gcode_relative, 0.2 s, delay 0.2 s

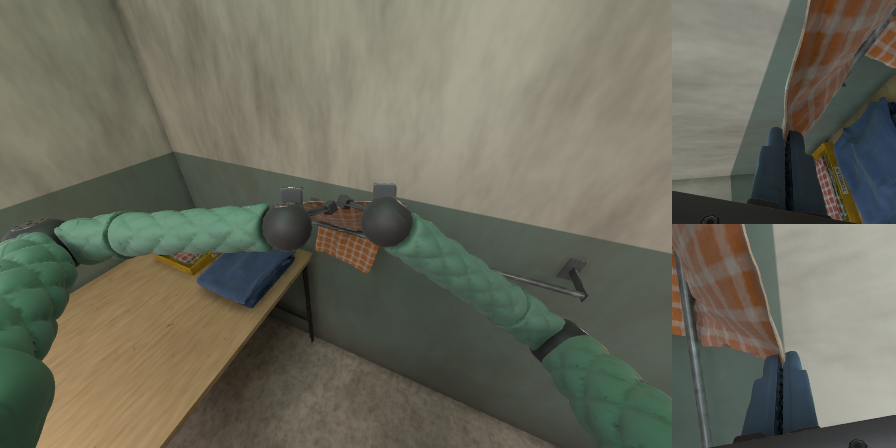R 697 -26 507, 93 -1 -36, 36 3 93, 2. L 676 195 496, 91 23 -34, -34 -3 -94, 2. Base. Head 8 35. Camera 151 15 821, 81 11 -58, 14 -99 0

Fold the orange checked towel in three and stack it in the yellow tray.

T1 G91 G1 X9.0 Y-3.2 Z35.3 A-0.3 B3.3 C0.6 S5.2
T2 G91 G1 X7.5 Y-2.4 Z37.6 A-0.2 B3.7 C0.4 S0.0
